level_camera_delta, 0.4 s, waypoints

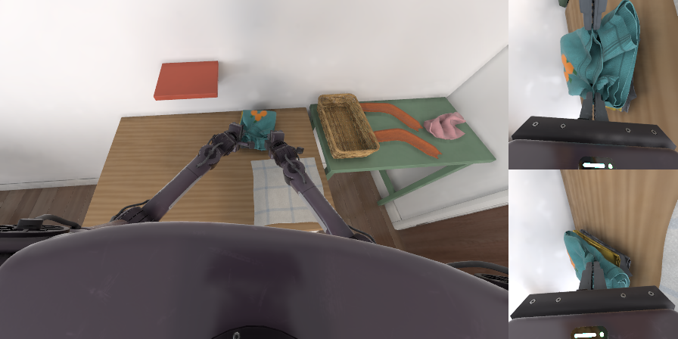R 72 651 511, -18 52 83, -4 84 -54, 2. L -54 649 534, 28 59 76, -22 80 -55, 3. Base. Camera 728, 0 88 47, 100 0 0

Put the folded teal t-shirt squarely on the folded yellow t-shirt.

R499502490503500500499 L499502484500500500497 B500500500
